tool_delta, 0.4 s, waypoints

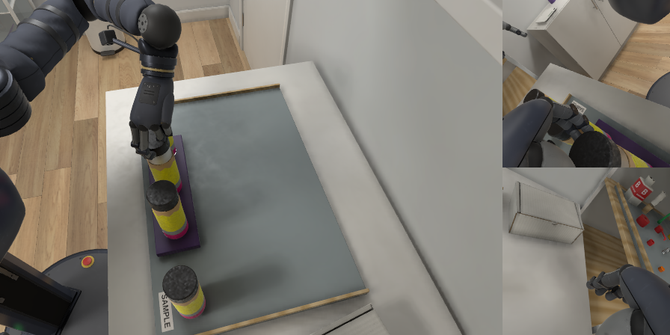R -158 519 -69, 0 100 0, 98 0 -22, 96, tips 15 -12 123, 21 106 124, 4 106 125, -13 107 122, -28 104 102. L -191 547 442, 0 100 0, 21 0 98, 53, tips 15 -12 124, 24 -81 126, 6 -80 125, -10 -43 56, -22 -42 51. Base. Camera 772, 2 83 56, 100 -2 0

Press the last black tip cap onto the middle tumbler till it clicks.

R499500500 L499500522500501499485t501486499i499506500m500507499r500501500l500500500 B500500500
